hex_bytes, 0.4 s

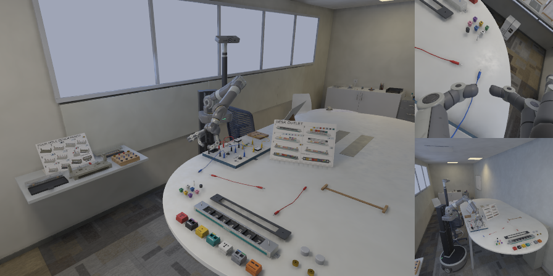R -28 643 1558, -37 77 -52, -92 -26 28, 20, tips 0 -23 157, 30 125 157, 0 21 160, -30 124 157. Base. Camera 798, -1 35 94, 100 2 0

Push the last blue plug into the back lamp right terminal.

6BE7E1AD17AD911B0EDDA800800800800800800800800800800800800800800800
